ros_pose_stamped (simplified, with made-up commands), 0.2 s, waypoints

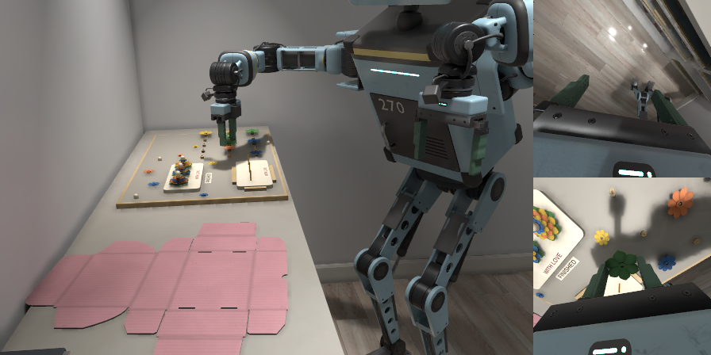R 475 -392 92, -1 0 -100, -86 -52 0, 51. L 450 394 214, 0 0 -100, 0 -100 0, 110. Base. Camera 1199 937 491, -51 -79 -33, -83 55 -2
right_pose: {position: {x: 0.4751, y: -0.3921, z: 0.0917}, orientation: {x: 0.871, y: -0.491, z: -0.004, w: 0.000}}
right_gripper: {position: 0.0513}
left_pose: {position: {x: 0.4499, y: 0.3943, z: 0.2141}, orientation: {x: -1.000, y: 0.000, z: 0.000, w: 0.000}}
left_gripper: {position: 0.1100}
base: {forward: 0.0000, left: 0.0000, turn_left: 0.000}

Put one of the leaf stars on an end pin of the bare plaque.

right_pose: {position: {x: 0.4721, y: -0.3528, z: 0.0913}, orientation: {x: 0.871, y: -0.491, z: -0.005, w: -0.001}}
right_gripper: {position: 0.0464}
left_pose: {position: {x: 0.4500, y: 0.3942, z: 0.2142}, orientation: {x: -1.000, y: 0.000, z: 0.000, w: 0.000}}
base: {forward: -0.0001, left: -0.0001, turn_left: 0.000}
